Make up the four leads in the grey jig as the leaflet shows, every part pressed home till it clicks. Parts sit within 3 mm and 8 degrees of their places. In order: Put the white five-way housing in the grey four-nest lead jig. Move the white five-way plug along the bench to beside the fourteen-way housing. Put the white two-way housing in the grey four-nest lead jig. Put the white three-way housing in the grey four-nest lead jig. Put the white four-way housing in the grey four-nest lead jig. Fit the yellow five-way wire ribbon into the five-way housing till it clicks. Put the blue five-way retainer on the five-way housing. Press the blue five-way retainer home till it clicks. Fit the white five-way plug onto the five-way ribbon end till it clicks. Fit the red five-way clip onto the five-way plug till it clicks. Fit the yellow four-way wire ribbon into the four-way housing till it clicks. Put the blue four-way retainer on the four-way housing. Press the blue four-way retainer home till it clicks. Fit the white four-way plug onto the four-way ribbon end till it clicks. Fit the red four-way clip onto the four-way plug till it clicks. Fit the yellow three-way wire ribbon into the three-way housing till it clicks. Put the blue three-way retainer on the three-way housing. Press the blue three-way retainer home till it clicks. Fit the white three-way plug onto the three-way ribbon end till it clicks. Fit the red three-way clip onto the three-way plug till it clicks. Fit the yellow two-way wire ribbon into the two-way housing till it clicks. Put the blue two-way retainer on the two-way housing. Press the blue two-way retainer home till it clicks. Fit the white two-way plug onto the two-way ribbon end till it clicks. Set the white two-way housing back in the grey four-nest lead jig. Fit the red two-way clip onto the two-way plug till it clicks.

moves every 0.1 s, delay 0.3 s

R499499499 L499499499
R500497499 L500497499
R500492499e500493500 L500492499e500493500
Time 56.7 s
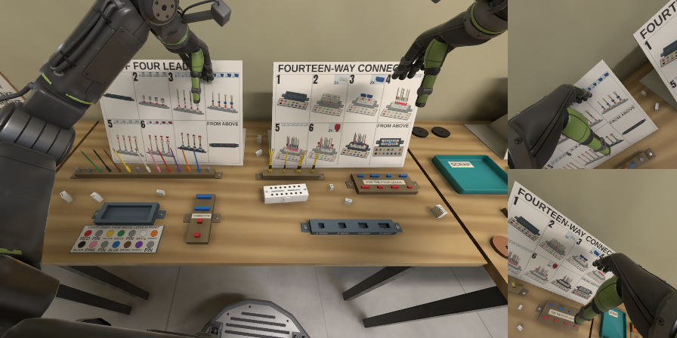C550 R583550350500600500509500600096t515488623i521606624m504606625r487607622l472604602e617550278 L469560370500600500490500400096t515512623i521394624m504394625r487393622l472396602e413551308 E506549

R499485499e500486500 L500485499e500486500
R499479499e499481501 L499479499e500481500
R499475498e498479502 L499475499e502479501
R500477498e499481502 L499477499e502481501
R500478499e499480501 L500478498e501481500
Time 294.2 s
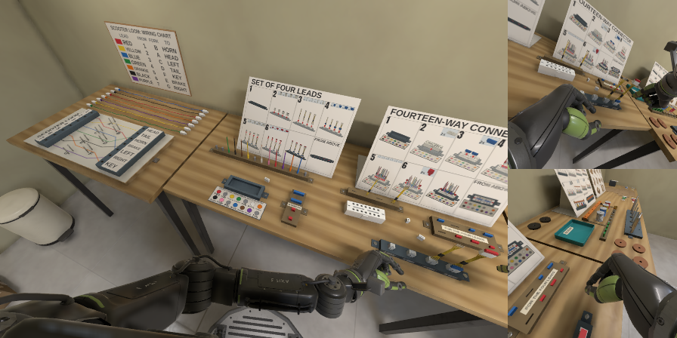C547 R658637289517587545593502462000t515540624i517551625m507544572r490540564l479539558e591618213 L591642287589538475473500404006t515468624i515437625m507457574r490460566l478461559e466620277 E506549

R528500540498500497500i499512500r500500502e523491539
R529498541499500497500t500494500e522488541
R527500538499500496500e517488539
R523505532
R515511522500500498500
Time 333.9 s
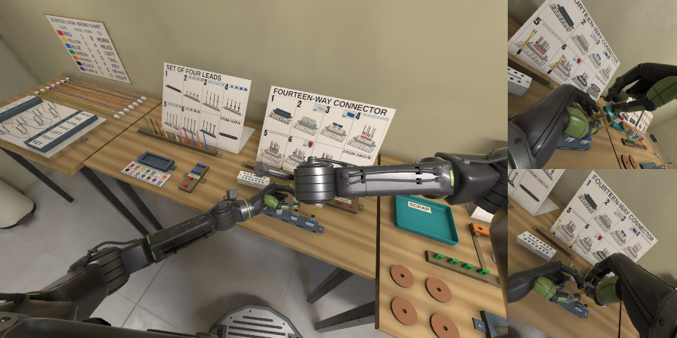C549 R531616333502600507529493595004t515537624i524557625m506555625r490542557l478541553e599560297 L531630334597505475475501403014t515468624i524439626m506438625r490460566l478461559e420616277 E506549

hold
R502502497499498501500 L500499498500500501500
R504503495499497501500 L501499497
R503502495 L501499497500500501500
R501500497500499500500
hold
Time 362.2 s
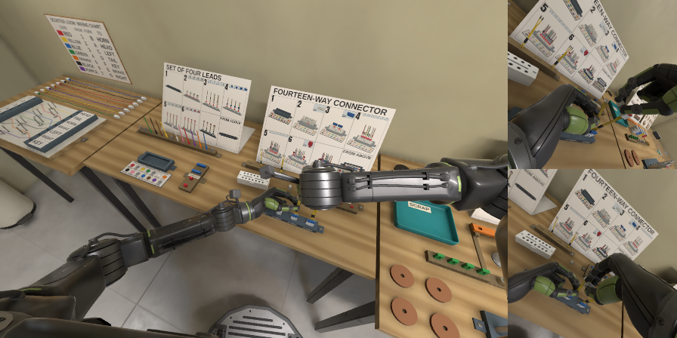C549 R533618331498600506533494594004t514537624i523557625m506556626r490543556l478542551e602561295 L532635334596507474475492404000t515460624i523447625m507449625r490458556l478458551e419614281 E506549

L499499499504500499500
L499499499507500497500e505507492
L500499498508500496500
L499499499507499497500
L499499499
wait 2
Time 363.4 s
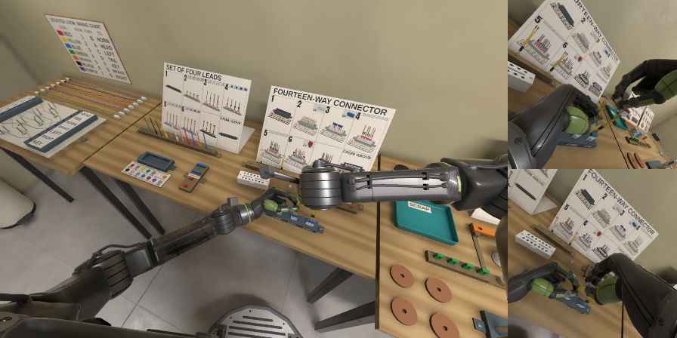C549 R533618331498600506533495594004t514537624i523557625m506556626r490543556l478542551e602561295 L531636334597506475475507403000t515460624i523447625m507449625r490458556l478458551e422618276 E506549

hold
hold
hold
hold
hold
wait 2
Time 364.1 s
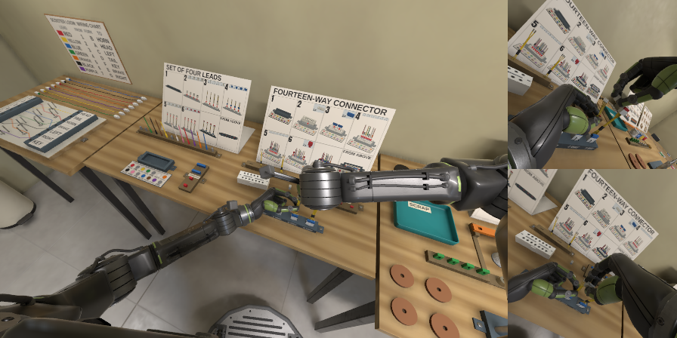C549 R533618331498600506533494594004t514537624i523557625m506556626r490543556l478542551e602561296 L531636334597505476475512404000t515460624i523447625m507449625r490458556l478458551e424620275 E506549

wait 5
Lt501491497i500502499m499505498r500499500
Lt500493497m499504498
Lt500495498i500501499m499503498l501501501
Lt500496499m500503499r500500501
Lt500497499m500502499r500501502l501501502
Li500501500r500501503l500501502
Lt500497499r500501503l500501503
Lr500500503
Lt500498500m500501500r500500501
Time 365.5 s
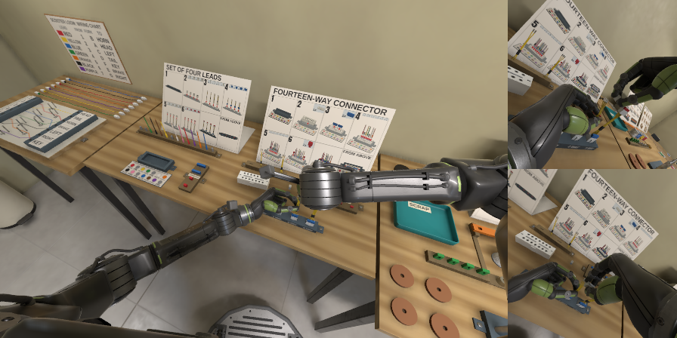C549 R533618331498600506533494594004t514537624i523557625m506556626r490543556l478542551e602561296 L531636334597505476475512404000t515461624i524446625m506449625r490458558l479459552e424620275 E506549

Lt500499500i500501500r500500499l500500499
Lt500501500i500499500m500499500
Lt500503500i500496500m500497500
Lt500505500i500494500m500495500
Lt500514500i500485500m500483500r500500502l500500502
Lt500511500i500488500r500501505l500500503
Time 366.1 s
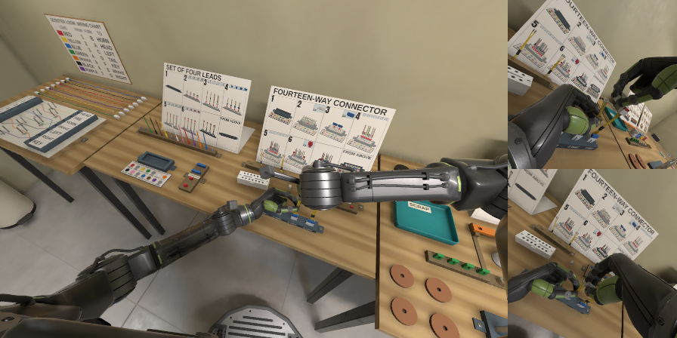C549 R533618331498600506533494594004t514537624i523557625m506556626r490543556l478542551e602561296 L531636334597505476475512404000t515462625i524446625m506448626r490459560l478460554e424620275 E506549

hold
Lm500497500r500501503
Lr500500502l501500502
hold
hold
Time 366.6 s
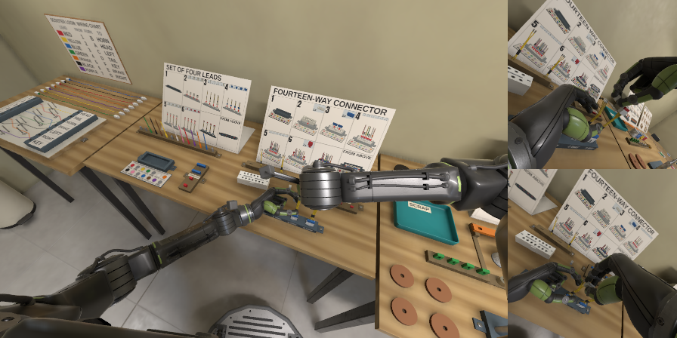C549 R533618331498600506533494594004t514537624i523557625m506556626r490543556l478542551e602561296 L531636334597505476475512404029t515475625i524431625m506431626r490460564l478460556e424620275 E506549

Lr500500501l500501501
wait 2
L500497500496500501500l500500501
L501494500491500503500
L501492500488501505500
L501491500486501506500
L501491501486500506500
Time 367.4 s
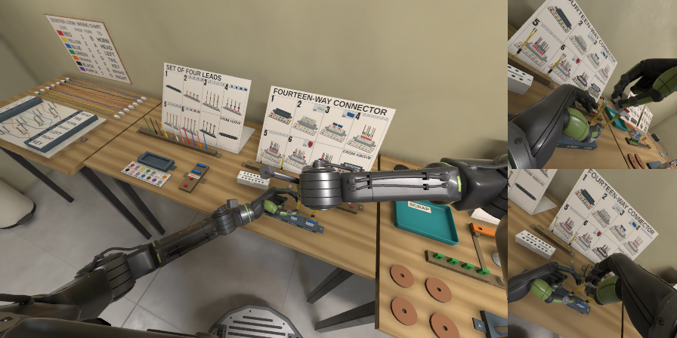C549 R533618331498600506533494594004t514537624i523557625m506556626r490543556l478542551e602561296 L531635334597505476475508403030t515476625i524431625m506431626r490460566l478461559e424619275 E506549

L500492501487500505500
L500494500490500504500
L500495499493500503500
L500497499
hold
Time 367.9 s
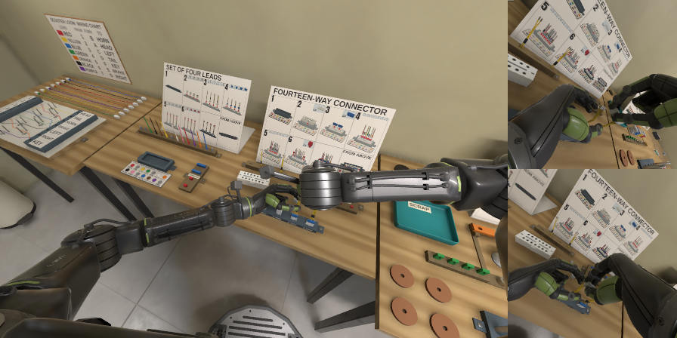C549 R533618331498600506533494594004t514537624i523557625m506556626r490543556l478542551e602561295 L532631334596507474475482405030t515476625i524431625m506431626r490460566l478461560e417608287 E506549

hold
L500499499500500500500
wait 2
Lt500494500i499505500m500506500
hold
Lt500494500i500505500m500506500
Lt500495500i500505500m500506500
Lt500495500i500505500m500506500
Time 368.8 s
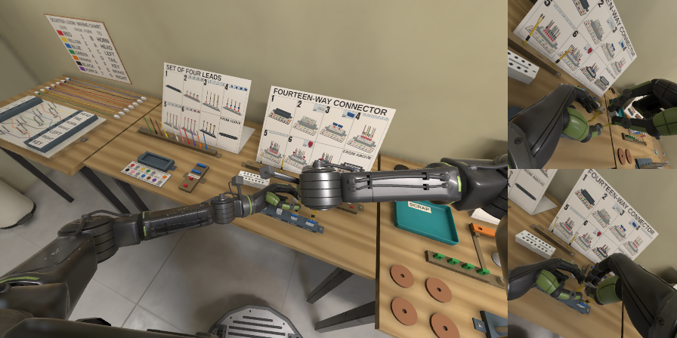C549 R533618331498600506533494594004t514537624i523557625m506556626r490543556l478542551e602561295 L532630334596508473476477406024t515473625i524433625m506434626r490460566l478461560e415604290 E506549

Lt500495500i500505500m500506500
Lt500495500i500505500m500506500
Lt500495500i500505500m500506500
Lt499495500i500506500m500506500
Lt499495500i500506500
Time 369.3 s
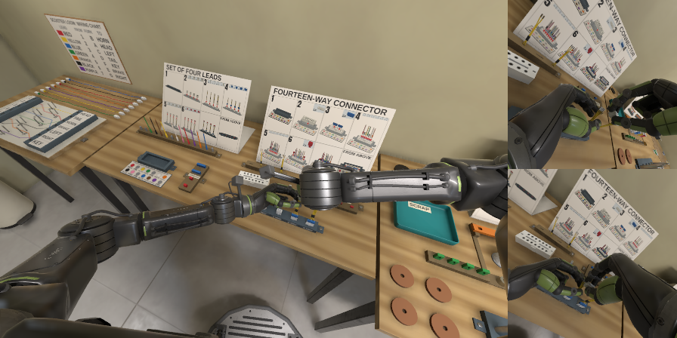C549 R533618331498600506533494594004t514537624i523557625m506556626r490543556l478542551e602561295 L532630334596508473476477406008t516465625i524441626m506443626r490460566l478461560e415604290 E506549

Lt500497499i499502499m500502499
Lt501492497i499503498m499503498r500500498l501500498
Lt501488495i499504498m499505497r500500497
Li499504498r500500497l501500497
Lt501488496i499506498m500506497r500500497
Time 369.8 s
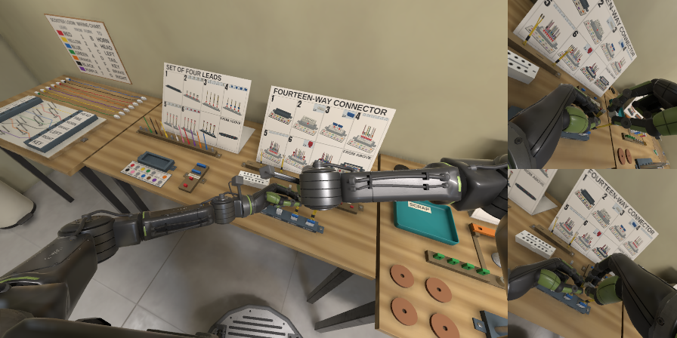C549 R533618331498600506533494594004t514537624i523557625m506556626r490543556l478542551e602561295 L532630334596508473476477406000t515462625i524446626m506449626r490460566l478461560e415604290 E506549

Lr500500497l501500498
Lt500489496r500500497l501500498
Lr500500497l500500498
hold
Lr500499497l500500498
hold
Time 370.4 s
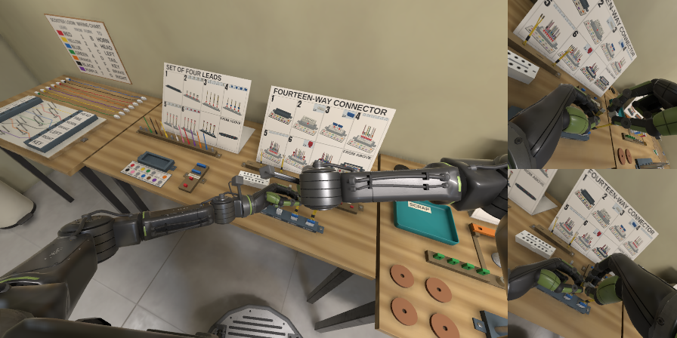C549 R533618331498600506533494594004t514537624i523557625m506556626r490543556l478542551e602561295 L532630334596508473476477406000t516460624i524446626m507449626r490460561l479461555e415604290 E506549

hold
Lr499499498l500499499
hold
L500498499503500499500
L500498498508500497500r500498499l500499499
L500498497511500496500
L499498497512500495500
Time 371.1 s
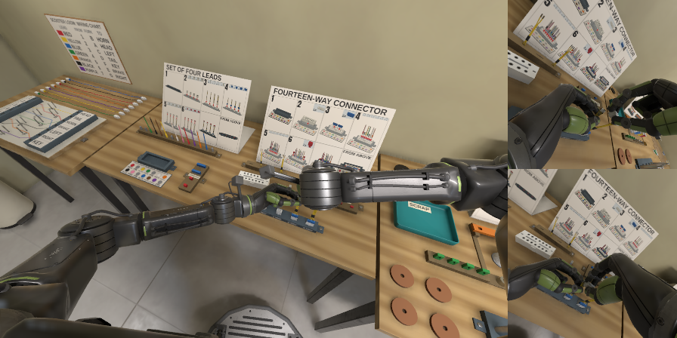C549 R533618331498600506533494594004t514537624i523557625m506556626r490543556l478542551e602561295 L532630334596508473476477406000t516460624i524446626m507449626r490459557l478460552e415604290 E506549

L499498497511500495500
L499499497509500497500
L499499499505500498500
hold
hold
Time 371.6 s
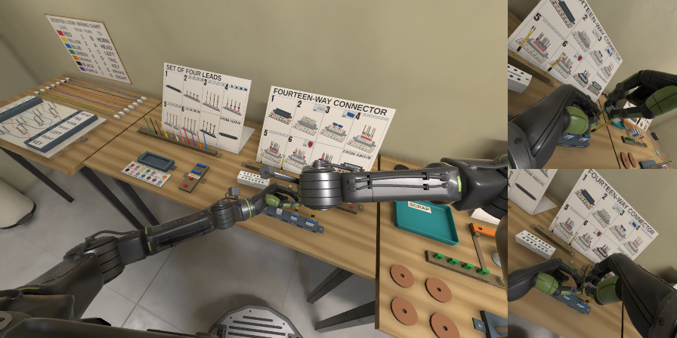C549 R533618331498600506533494594004t514537624i523557625m506556626r490543556l478542551e602561296 L532630333596507475475499403000t516460624i524446626m507449626r490457556l478459551e419613281 E506549

hold
L500499498505499498500
L500499498509499496500
L500499498509500496500
L500499499507500497500
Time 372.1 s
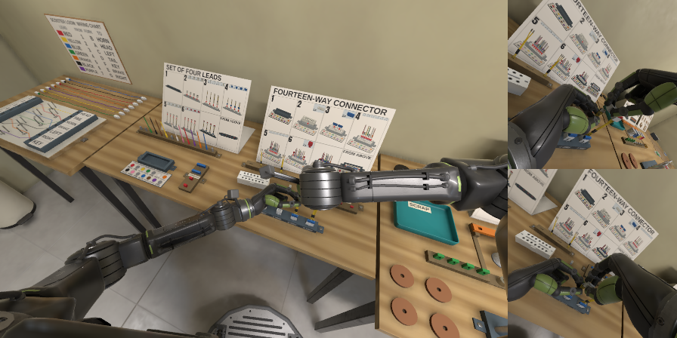C549 R533618331498600506533495594004t514537624i523557625m506556626r490543556l478542551e602561295 L532630334597506475475502403000t516460624i524446626m507449626r490457556l478459551e419614280 E506549

hold
hold
hold
Lt500490497m499505498
Lt500493498i498505498m499504498
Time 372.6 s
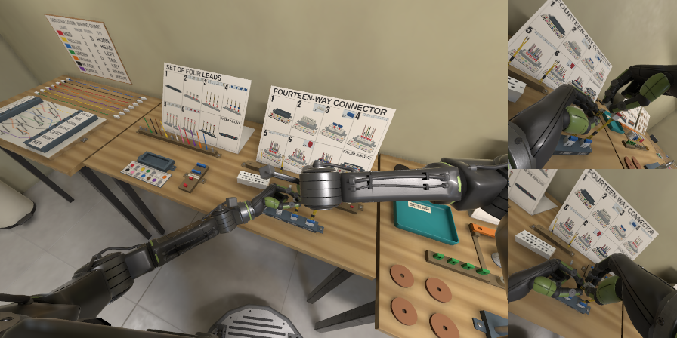C549 R533618331498600506533495594004t514537624i523557625m506556626r490543556l478542551e602561296 L532630333597504476475514404000t516460624i524446626m507449626r490457556l478459551e423619275 E506549

Lt500494498i499504498m500503498r500500501
Lt500495499i499503499r500501502l501500501
Li500502499m500502499r500501503l501501502
Lt500496499r500501503l501501503
Lm500501500
Li499502500r500501502l500500502
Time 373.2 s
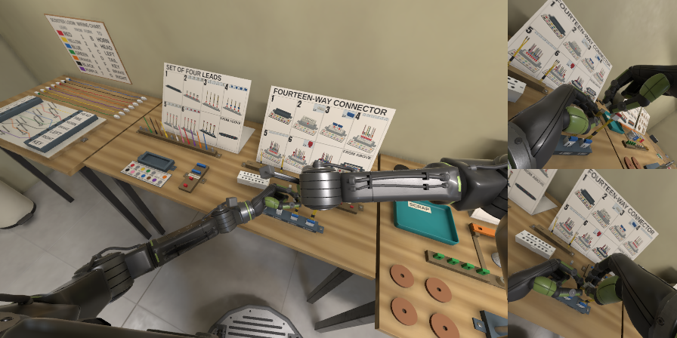C549 R533618331498600506533494594004t514537624i523557625m506556626r490543556l478542551e602561296 L532630333597504476475514404000t515461625i524447625m507449625r490457557l478459551e423619275 E506549

Lt500497499i499501500l500500501
Lt500499500i500501500m500501500r500500499l500500499
Lt500501500i500499499m500499499
Lt500503500i501497499m500497499
Lt500505500i500494500m500495500
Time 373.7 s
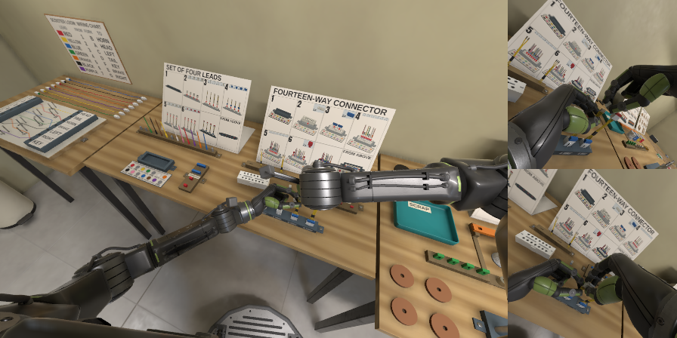C549 R533618331498600506533494594004t514537624i523557625m506556626r490543556l478542551e602561296 L532630333597504476475514404000t515461625i524446626m507448626r490459561l478460555e423619275 E506549

Lt500507499i500492500m499491500r500500502l501501502
Lt500504499i500496500l500501504
hold
Lm500499500r500500502l500500504
Ll501500502
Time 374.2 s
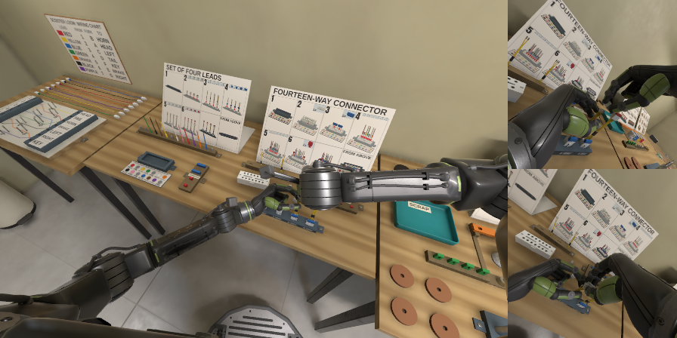C549 R533618331498600506533494594004t514537624i523557625m506556626r490543556l478542551e602561296 L532630333597504476476514404012t515467625i524439625m506441625r490459560l479460555e423619275 E506549

Lr500500502
Lr500500502l500500501
hold
Lr500500502
L499499499496500502500
L499499499492500504500r500501501
L499499500492500504500r500501501
L499500499493500503500
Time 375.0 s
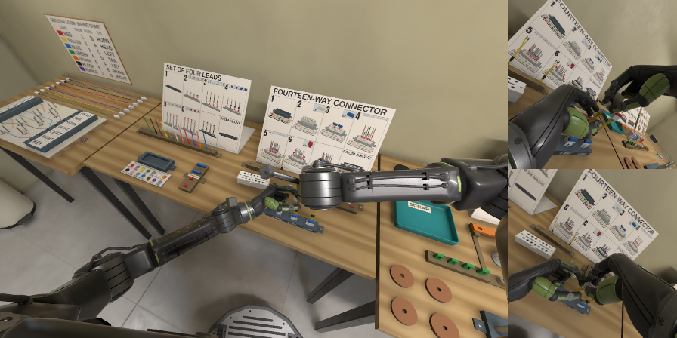C549 R533618331498600506533494594004t514537624i523557625m506556626r490543556l478542551e602561296 L532630333597504476476514404014t515468624i524439625m506439625r490459565l478461560e423619275 E506549

L499500499
hold
hold
hold
hold
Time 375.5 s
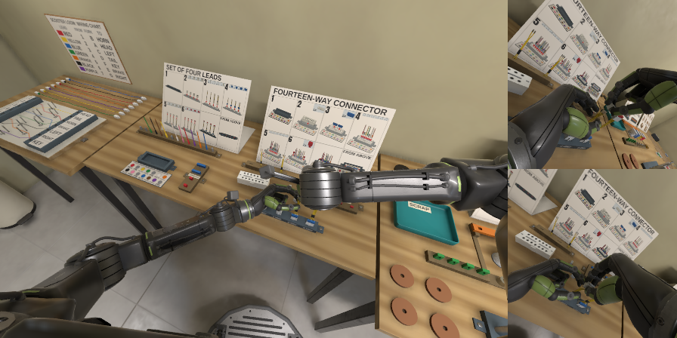C549 R533618331498600506533494594004t514537624i523557625m506556626r490543556l478542551e602561295 L532630333597506475475501403014t515468624i524439625m506439625r490460566l478461560e419614279 E506549

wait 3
R498499500498501497500 Lt500496500i500503500m500505500
R498499501497501494500
R497498501496501491500 Li499504500m500505500
R497499501496501491500 Lt500497501i499504501m500505500
R497499501497501492500 Lt499497500m500505500
R498499500497501494500 Lt499496500i500505500m500505500
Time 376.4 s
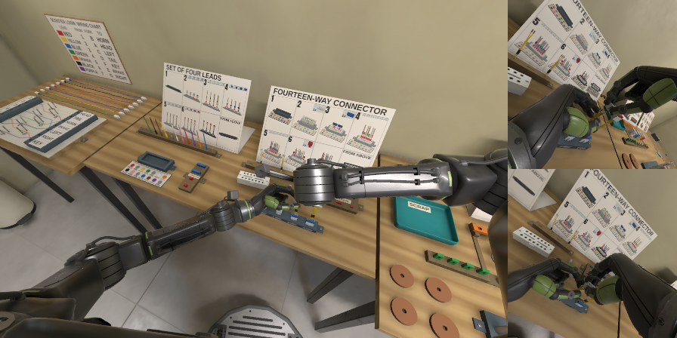C549 R533618331504600503534495594004t514537624i523557625m506556626r490543556l478542551e599561297 L532630333597506475475501403008t516465624i524441625m506443625r490460566l478461560e419615280 E506549

Lt500495500i500506500
R500499499500500499500 Lt500497499i500502499m500502499
L500498499t501492497i499503498m500504497r500500498l501500498
Lt502487495i499505497m499506496r500500497
L500498500t502486494m499507496l501500497
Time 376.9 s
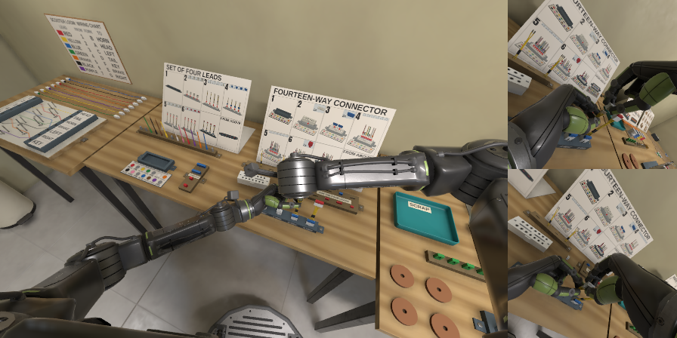C549 R532618331515599498534496594004t514537624i523557625m506556626r490543556l478542551e592560301 L532630333597506475475501403000t515462625i524447626m506448626r490460566l478461560e419614279 E506549

L500498500t501487495i499506498r500500497
L500498499r500500497l501500497
Lr500500497
Lr500500497l500500498
Lr500500497l500500498
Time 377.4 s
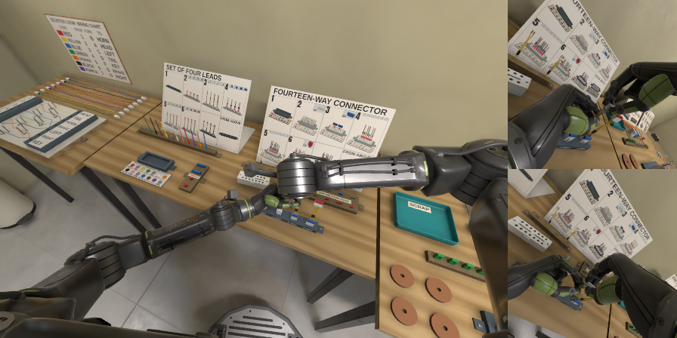C549 R532618332516599498534496594004t514537624i523557625m506556626r490543556l478542551e592560301 L532630333597506475475501403000t515460624i524448625m506448625r491460562l479461556e419614280 E506549

hold
Lm500508496r499499498l500499498
hold
hold
Lr500499499l500499499
hold
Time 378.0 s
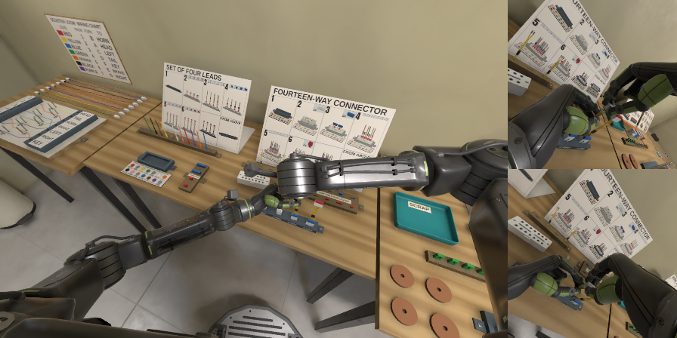C549 R532618332516599498534496594004t514537624i523557625m506556626r490543556l478542551e592560301 L532630333597506475475501403000t515460624i524448625m507448625r490460558l479460552e419614280 E506549

hold
Lr500498499l500499499
hold
hold
hold
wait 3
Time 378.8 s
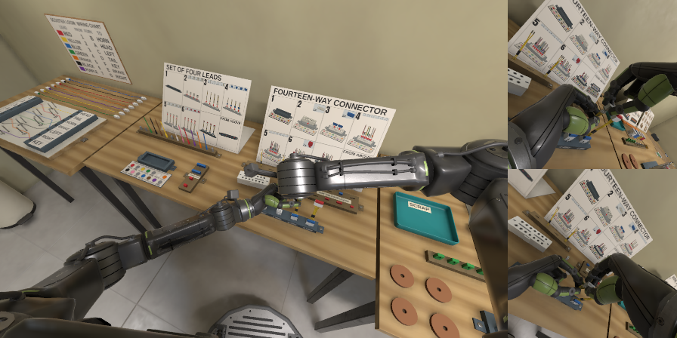C549 R532618332516599498534496594004t514537624i523557625m506556626r490543556l478542551e592560301 L532630333597506475475501403000t515460624i524448625m507448625r490457556l478458551e419614280 E506549

hold
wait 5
Lt502488496m498508496
hold
hold
hold
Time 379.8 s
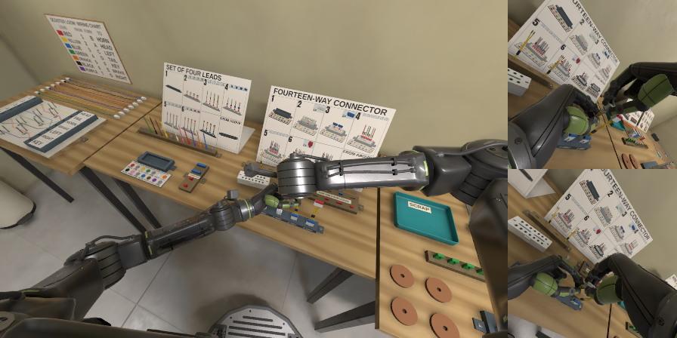C549 R532618332516599498534496594004t514537624i523557625m506556626r490543556l478542551e592560301 L532630333597506475475501403000t515460624i524448625m507448625r490457556l478458551e419614280 E506549

hold
R500500500499499501500
R500501501498499501500
R500501501498499501500
R500501500t501510497
R500501499
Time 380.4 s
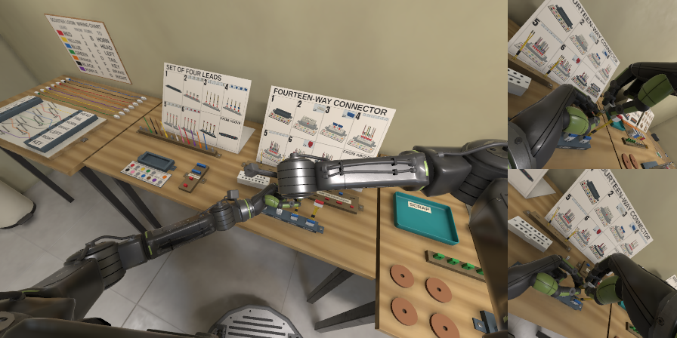C549 R532618332515599498534497594004t514537624i523557625m506556626r490543556l478542551e592560301 L532630333597506475475501403000t515460624i524448625m506449625r490457556l478458551e419614280 E506549

R500501498
R500501499
R500501499
R500501499
hold
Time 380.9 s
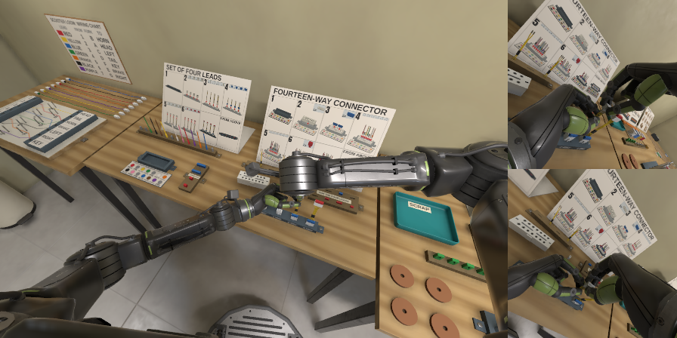C549 R532619332514599496533499594004t514538624i523557625m506556626r490543556l478542551e593560301 L532630333597506475475501403000t515460624i524448625m506449625r490457556l478458551e419614280 E506549

hold
hold
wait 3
L500498499502500499500
L500498500504500498500
R500500498
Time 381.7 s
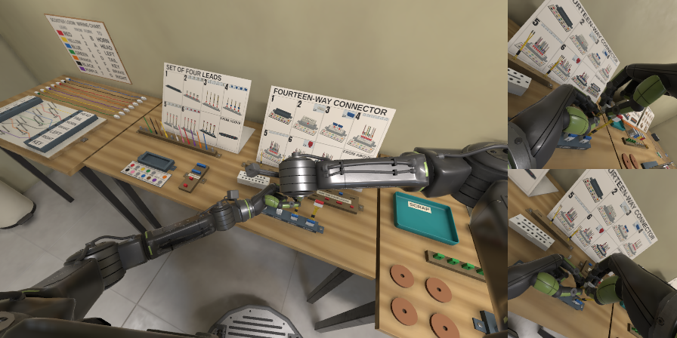C549 R532620332514599496533499594004t514538624i523557625m506556626r490543556l478542551e593561301 L532630333597506475475501403000t515460624i524448625m506449625r490457556l478458551e419614280 E506549

L501498499502500499500
hold
L500499499
hold
hold
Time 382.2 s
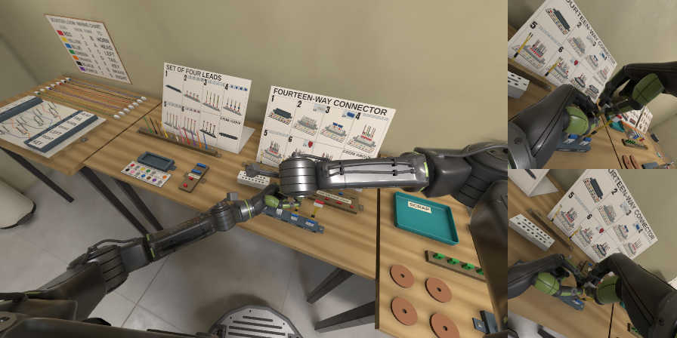C549 R532620332514599496533499594004t514538624i523557625m506556626r490543556l478542551e593561301 L532630334597505476475506403000t515461624i524448625m506449625r490457556l478458551e420616278 E506549

hold
Lt501486495m500506497
hold
hold
hold
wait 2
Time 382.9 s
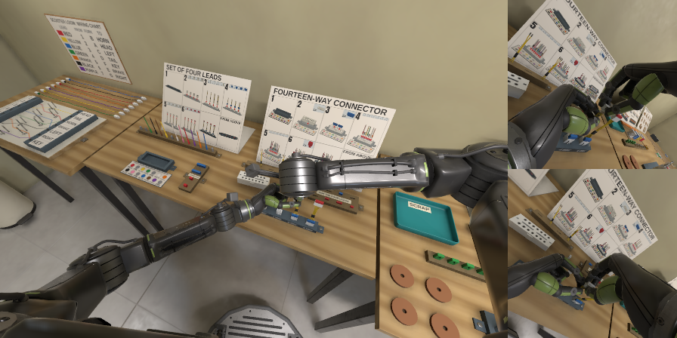C549 R532620332514599496533499594004t514538624i523557625m506556626r490543556l478542551e593561301 L532630334597505476475506403000t515461624i524448625m506449625r490457556l478458551e420616278 E506549

hold
hold
hold
hold
hold
hold
R500499499
hold
hold
hold
hold
hold
hold
Lt503486495
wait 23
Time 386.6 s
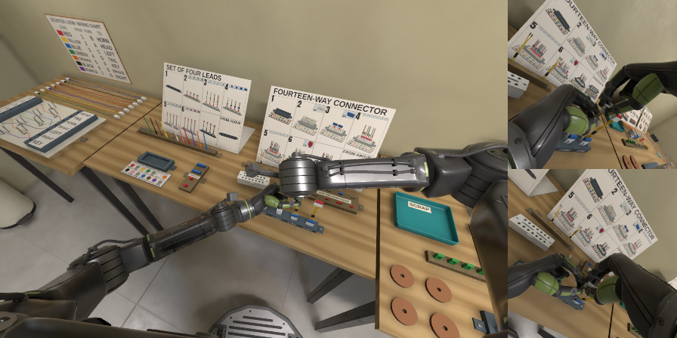C549 R532620332514599496533499594004t514538624i523557625m506556626r490543556l478542551e593561301 L532630334597505476475506403000t515460624i524448625m506449625r490457556l478458551e420616278 E506549

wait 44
R500500499t501514495i499494498m500493497 L500500499
Rt502516494i499493497m500493496
R500500499
hold
L500499499
hold
Lt501487496i499504499m499506497
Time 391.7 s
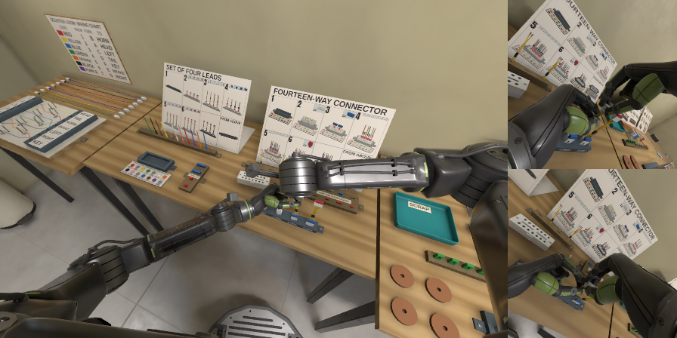C549 R532620332514599496533499594003t515538624i524556625m507556625r490543556l478542551e593561301 L532630334597505476475506403000t516460624i524448625m506449625r490457556l478458551e420616278 E506549

Lt501490497i499502499m499504498
Lt500493497i499502499
L500500499t500494498i499502499m500503498r500500501l501500501
Lt500496498i500501499r500501502l501501502
L500501499t500496499m500502499r500501503l501501503
L500501499t500497499i500501500r500501503
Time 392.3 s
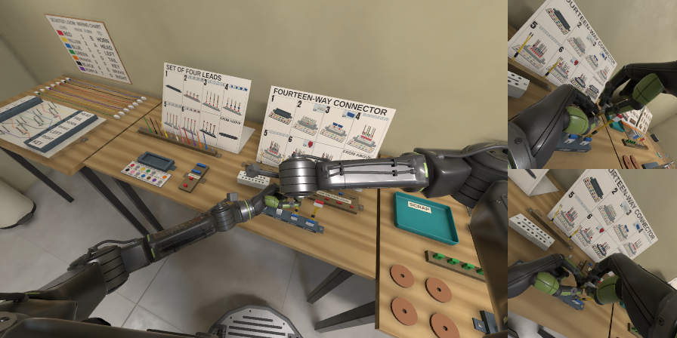C549 R532620332514599496533499594003t515539624i524557625m507557625r490543556l478542551e593561301 L532630334597505476475506403000t515460624i524447625m506448625r490457556l478458551e420616278 E506549

L500501499r500501503l500501502
Lt500497499m500502499l500501502
Lt500498499r500500502l500501502
hold
Lt499496499i499502499m500503499r500500502l500500501
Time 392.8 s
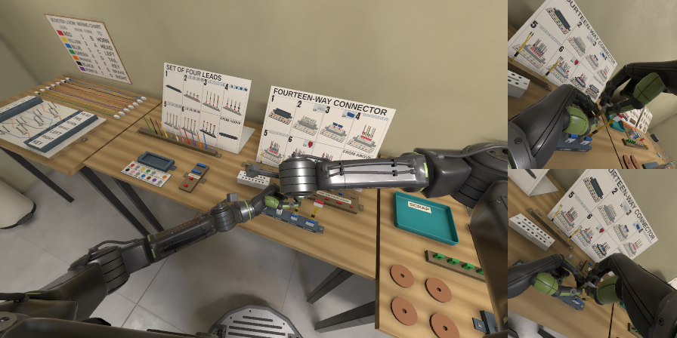C549 R532620332514599496533499594003t515539624i524557625m507557625r490543556l478542551e593561301 L532630334597505476475506403000t516461624i524446626m506448625r490459560l479460554e421616278 E506549

Lt499492498i499504498m500505498r499500500
Lt500487496i498507498m499507497r499500498l500499498
Lt500486495i498507497m499507496l501499498
Lr500499497l501499498
L500499499m500507496r500499497l500499498
L500498499i499506498
Lr500499497l500499498
